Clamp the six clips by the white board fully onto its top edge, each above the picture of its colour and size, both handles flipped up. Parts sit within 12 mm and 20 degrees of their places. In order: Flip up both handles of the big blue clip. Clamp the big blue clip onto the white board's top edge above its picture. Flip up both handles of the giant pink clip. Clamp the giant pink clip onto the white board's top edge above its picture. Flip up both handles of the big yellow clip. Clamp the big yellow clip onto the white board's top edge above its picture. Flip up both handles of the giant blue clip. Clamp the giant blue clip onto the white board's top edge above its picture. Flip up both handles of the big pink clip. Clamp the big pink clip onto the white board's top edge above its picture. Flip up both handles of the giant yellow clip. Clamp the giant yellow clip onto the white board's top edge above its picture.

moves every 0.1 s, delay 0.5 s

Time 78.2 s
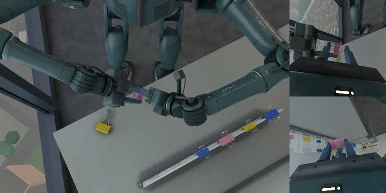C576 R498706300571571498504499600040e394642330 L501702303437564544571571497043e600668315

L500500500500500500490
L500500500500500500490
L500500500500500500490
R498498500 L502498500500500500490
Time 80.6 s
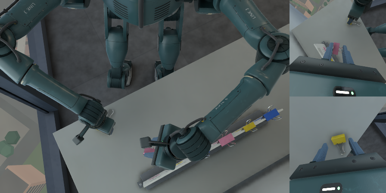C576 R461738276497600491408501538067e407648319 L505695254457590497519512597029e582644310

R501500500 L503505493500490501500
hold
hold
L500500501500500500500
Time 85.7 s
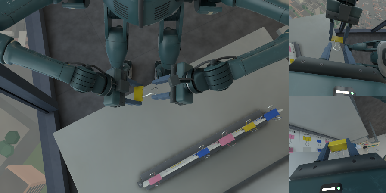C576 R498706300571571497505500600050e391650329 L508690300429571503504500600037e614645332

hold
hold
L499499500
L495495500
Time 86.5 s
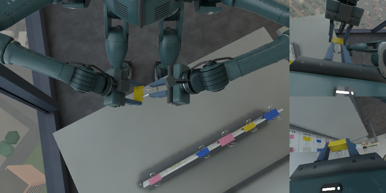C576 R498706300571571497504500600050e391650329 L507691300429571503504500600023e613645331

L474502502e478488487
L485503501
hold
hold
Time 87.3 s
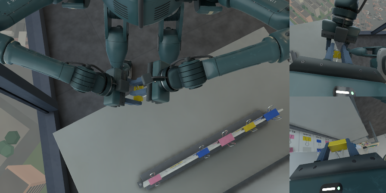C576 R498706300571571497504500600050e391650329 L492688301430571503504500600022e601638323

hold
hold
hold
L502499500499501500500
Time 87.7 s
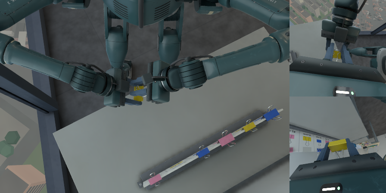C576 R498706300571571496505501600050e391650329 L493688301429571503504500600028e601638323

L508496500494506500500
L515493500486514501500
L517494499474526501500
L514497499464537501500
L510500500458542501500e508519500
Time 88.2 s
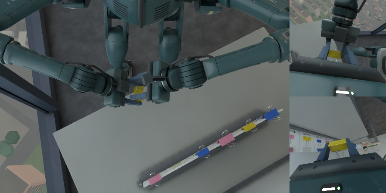C576 R498706300571571497505500600050e391650329 L493688301429571503504500600046e601638323

L506501500458543502500e507516500
L505503501459542502500
L506506499462538501500
L510512499471529501500
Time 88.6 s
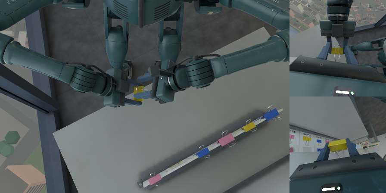C576 R498706300571571497505500600050e391650329 L498686301429571503524520595046e606643325

L512517500481519501500
L508521500491509500500
L501522500497503500500
L491523500e496504494
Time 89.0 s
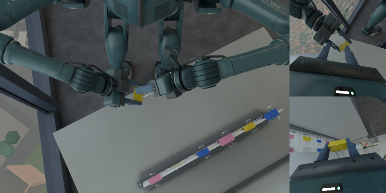C576 R498706300571571497505500600050e391650329 L501686301429571503566564539046e610650325

L484523500
L479523501
L478523501
L481519501
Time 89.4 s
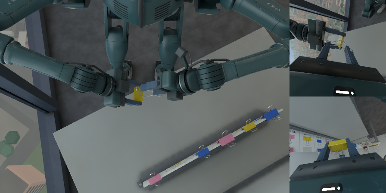C576 R498706300570571497505500600050e391650329 L505693301429571503571571498046e613657327

L485514501
L491508501
L500500500
L513487499
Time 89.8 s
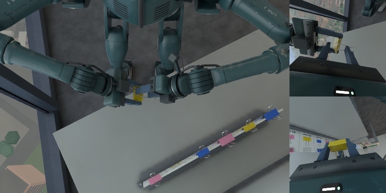C576 R498706300570571497504500600050e391650329 L499702301429571503571571497046e609659323

L525475499
L529472499
R500500500499498500500 L525475499500500500508
R500500500493492500500 L516484499
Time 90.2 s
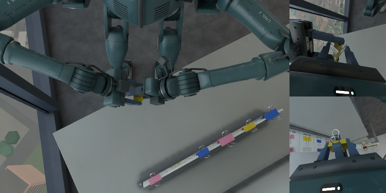C576 R498706300571571497505500600050e391650329 L493708301429571503571571497046e604661318

R500500500484485500500 L508491499500500500513e506495507
R500500500474475501500 L504497500
R500500500466467501500 L501499500500500500506
R500500500461461501500
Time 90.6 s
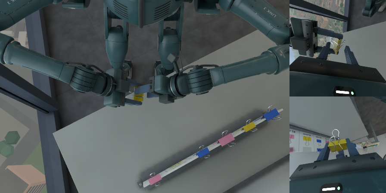C576 R498706300571571497504500600050e391650329 L501700301429571503571571497046e611660324

R500500500459459501500 L499500500500500500505
R500500500458458501500 L500500500
R500500500457457501500e500510499 L500500500500500500506
R500500500457457501500
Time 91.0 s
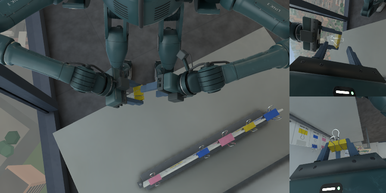C576 R498706300571571497483521596050e391653329 L506696300429571503571571497060e614658328

R500500500457457501500 L500500500500500500505
R499500500458458501500
R500500500457457501500
R500500500458458501500
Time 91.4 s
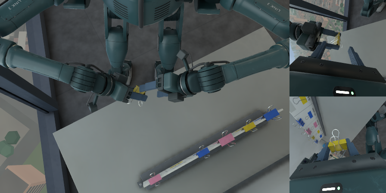C576 R498706300571571497438564545050e390660329 L506695301429571503571571497071e614658328

R501500500458458501500e501507499 L498502500500500500495
R500500500458458501500 L490510500
R500500500463463501500 L482517500
R500500500478478500500 L484515500
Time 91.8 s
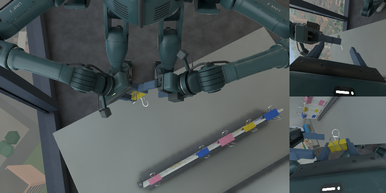C576 R498706300571571497434564461050e389664329 L506695301429571503571571497082e614658328

R500500500492491500500 L491509500500500500470
L497503500
hold
hold
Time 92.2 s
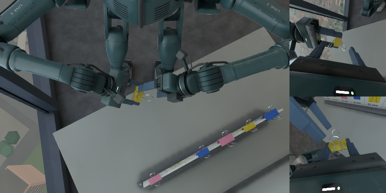C576 R498706300570571497476520405050e389668328 L505697301429571503570571497077e613658326

R500499500
hold
hold
hold
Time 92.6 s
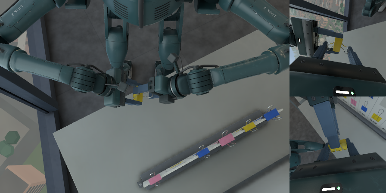C576 R498706300571571497496500400050e389670328 L500701300429571503570571497059e609659323

R500499500500500500519 L500501500500500499490
hold
L500500500500500500490
L500499500500500500490
R498498500 L502498500500500500490
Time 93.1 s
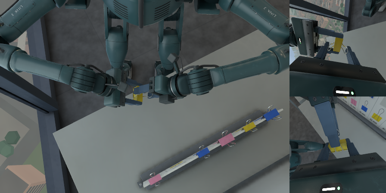C576 R498706300571571497496500400050e389670328 L500701301429570503570571497055e609659323

R489490500 L509490500
R480481501 L515484499501499500490
R475478502 L516484495504495498490
R472478502 L515488488509489494490
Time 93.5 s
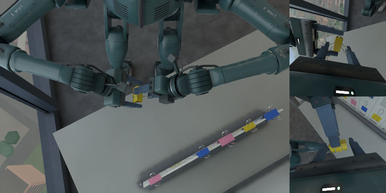C576 R498706300571571497496500400069e389669328 L500702301429571503571571497053e609659323

R460475501e477492530 L516490477516479489490e493479498
R450473501e474492537 L518492467521471485490e486473493
R457479502 L518494461522466483490
R472488501 L518497458521463483490
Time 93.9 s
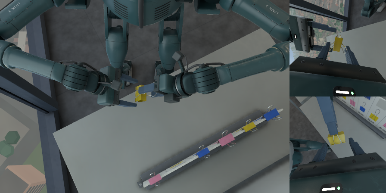C576 R493701300571571497496500400069e386668331 L504697300430571503571570499048e612659325

R488495500500500500500 L517499458519461484490
L516500458516460484490
L515501458513460484490e467478487
R500500500 L516503458511459485490e464480487
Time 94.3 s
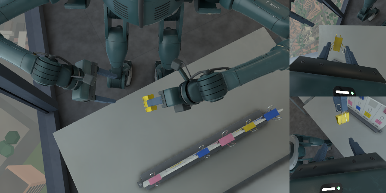C576 R475690301571571497495500400069e377665343 L511693290442582501576553538044e610651325

L516505458508458485490
L517507458506457485490
L517509459503457486490
L516512463500460487490
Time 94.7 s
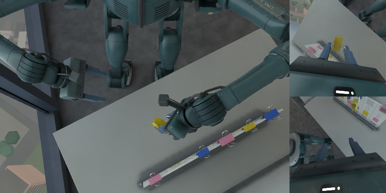C576 R470688301571571497495500400069e374665348 L518693272464593498549521585042e599642320

L513511473499468490500
L509509484498479493500
L504505493498490497500
L501502498499497499500
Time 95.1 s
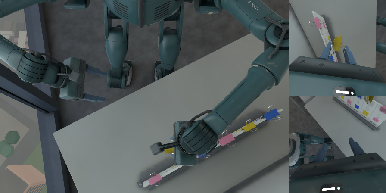C576 R470688301571571497495500400069e374665348 L525695255488599495493504600040e583636314

hold
hold
L499502500
L499504500
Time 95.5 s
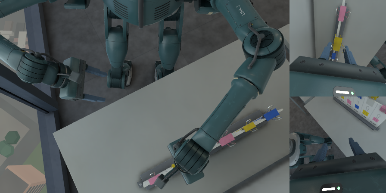C576 R470688301571571497495500400069e374665348 L530699245504600492455509589039e571637310

L499508499
L500513499
L501519499
L501521499e499506497
L501519499
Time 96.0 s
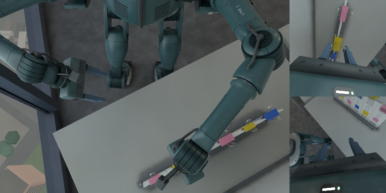C576 R470688301571571497495500400069e374665348 L530700245504600492454509588039e571637310

L500515499
L501509499
L500504500500500500527
hold
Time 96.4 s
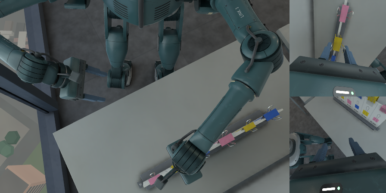C576 R470688301571571497495500400069e374665348 L530705245504600492454509588039e571640309

L501504500501500500500
hold
hold
L499499500
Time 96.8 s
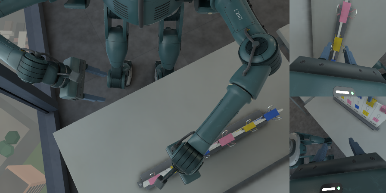C576 R470688301571571497495500400069e374665348 L530710244504600492454509588039e571641308

hold
hold
hold
L500489501
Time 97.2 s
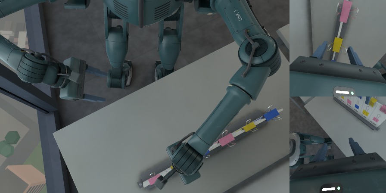C576 R470688301571571497495500400069e374665348 L530711244504600492454509588066e571642308

L500479503
L499473508
L499474516
L498475535
L497479555
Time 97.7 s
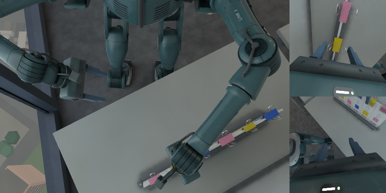C576 R470688301571571497495500400069e374665348 L530711244504600492454509588066e571642308

L496486567e529471528
L496492567e525475527
L497498552e517484520
L498500534
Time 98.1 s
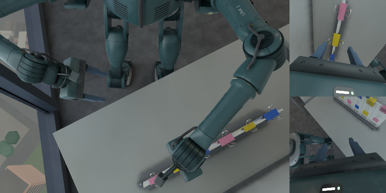C576 R470688301571571497495500400069e374665348 L530701248504600492454509588066e573636311

L500501516
hold
L500500501
hold
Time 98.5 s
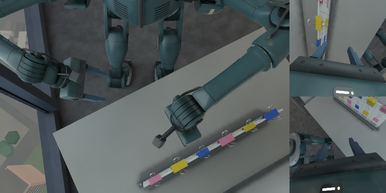C576 R470688301571571497496500400069e374665348 L528695272504600491454510588066e584625321

hold
hold
hold
hold
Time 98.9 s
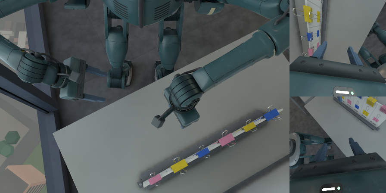C576 R470688301571571497495500400069e374665348 L528694281504600492454509588066e587623325

hold
hold
hold
hold
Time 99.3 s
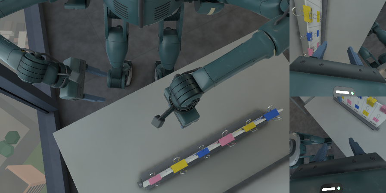C576 R470688301571571497495500400069e374665348 L528694282504600492454509588066e587623325

hold
hold
hold
hold
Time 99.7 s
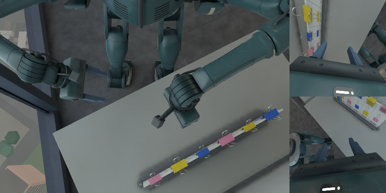C576 R470688301571571497495500400069e374665348 L528694282504600492454509588066e587623325

done
